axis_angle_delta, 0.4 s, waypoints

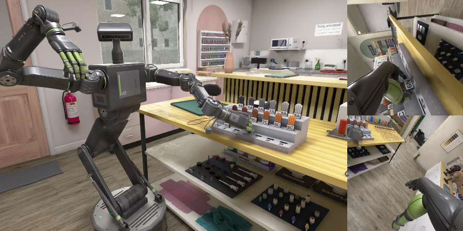R 290 -424 351, 0 0 -100, 100 0 0, 96, tips 15 -12 123, 21 106 124, 4 106 125, -13 107 122, -28 104 102. L 719 169 52, 18 82 -54, -98 21 -1, 23, tips 14 -21 124, 15 -74 126, 7 -44 70, -10 -42 61, -21 -39 55. Base. Camera 1020 -844 421, -57 77 -28, 81 59 -2

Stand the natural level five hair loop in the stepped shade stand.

right position: 0.0 0.0 0.0; rotation: -0.56 -0.79 -0.26 0.1
left position: -2.7 -1.6 3.1; thumb: 0.0 0.0 0.0; index: 0.0 0.1 0.0; middle: 0.0 0.0 0.3; ring: 0.0 0.0 0.4; little: 0.0 0.1 0.3
base: 0.0 0.0 0.0
